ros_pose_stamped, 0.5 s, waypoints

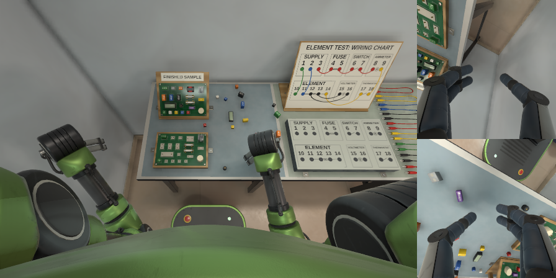R 364 -192 32, 2 14 -99, -51 85 12, 35, tips 0 -27 145, 12 25 147, -12 25 146. L 354 419 144, 42 -3 -91, -33 93 -18, 48, tips 0 33 145, 12 -32 147, -12 -32 147. Base. Head 0 65. Camera 92 0 796, 42 0 -91, 0 -100 0
right_pose: {position: {x: 0.3640, y: -0.1921, z: 0.0320}, orientation: {x: -0.261, y: 0.962, z: 0.068, w: 0.027}}
right_gripper: {position: 0.0347}
right_thumb: {thumb_x: 0.0000, thumb_y: -0.0266, thumb_z: 0.1450}
right_index: {index_x: 0.0115, index_y: 0.0252, index_z: 0.1467}
right_middle: {middle_x: -0.0115, middle_y: 0.0251, middle_z: 0.1464}
left_pose: {position: {x: 0.3544, y: 0.4187, z: 0.1444}, orientation: {x: -0.183, y: 0.960, z: -0.053, w: 0.207}}
left_gripper: {position: 0.0477}
left_thumb: {thumb_x: 0.0000, thumb_y: 0.0329, thumb_z: 0.1452}
left_index: {index_x: 0.0115, index_y: -0.0320, index_z: 0.1466}
left_middle: {middle_x: -0.0115, middle_y: -0.0320, middle_z: 0.1466}
base: {forward: 0.0000, left: 0.0000, turn_left: 0.000}
head: {pan: -0.002, tilt: 1.135}

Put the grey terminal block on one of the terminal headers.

right_pose: {position: {x: 0.3552, y: -0.2979, z: 0.0063}, orientation: {x: -0.097, y: 0.995, z: 0.019, w: -0.013}}
right_gripper: {position: 0.0348}
right_thumb: {thumb_x: 0.0000, thumb_y: -0.0261, thumb_z: 0.1451}
right_index: {index_x: 0.0115, index_y: 0.0255, index_z: 0.1467}
right_middle: {middle_x: -0.0115, middle_y: 0.0252, middle_z: 0.1464}
left_pose: {position: {x: 0.3546, y: 0.4187, z: 0.1443}, orientation: {x: -0.183, y: 0.960, z: -0.053, w: 0.207}}
left_thumb: {thumb_x: 0.0000, thumb_y: 0.0331, thumb_z: 0.1452}
left_index: {index_x: 0.0115, index_y: -0.0323, index_z: 0.1466}
left_middle: {middle_x: -0.0115, middle_y: -0.0323, middle_z: 0.1466}
base: {forward: 0.0001, left: 0.0000, turn_left: 0.000}
